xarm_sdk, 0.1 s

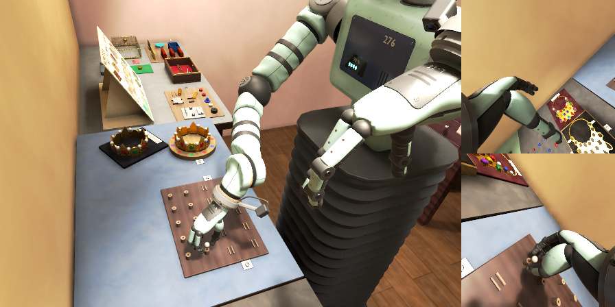R 477 100 36, 0 0 -100, 98 20 0, 17, tips 13 25 105, 20 55 105, 6 54 105. L 420 373 462, 0 0 -100, -100 0 0, 81, tips 13 10 103, 18 -89 104, 3 -90 105. Base. Camera 615 533 651, -31 -73 -61, -94 34 6
right.set_servo_cartesian([477.4, 100.0, 36.1, 180.0, 0.3, 101.4])
right.set_gripper_position(183)
right.move_thumb(12.9, 24.7, 104.6)
right.move_index(20.0, 54.8, 105.3)
right.move_middle(5.5, 54.5, 105.4)
left.set_servo_cartesian([419.9, 373.5, 461.7, -179.9, -0.1, -90.0])
left.set_gripper_position(850)
left.move_thumb(12.7, 10.3, 103.3)
left.move_index(17.8, -89.0, 104.3)
left.move_middle(3.4, -89.5, 105.3)
base.move(0.0, 0.0, 0.0)

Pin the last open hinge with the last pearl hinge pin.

right.set_servo_cartesian([477.6, 100.3, 34.1, 180.0, 0.2, 101.5])
right.set_gripper_position(95)
right.move_thumb(12.9, 28.3, 104.6)
right.move_index(20.0, 49.8, 105.3)
right.move_middle(5.5, 49.5, 105.4)
base.move(0.1, 0.1, 0.0)
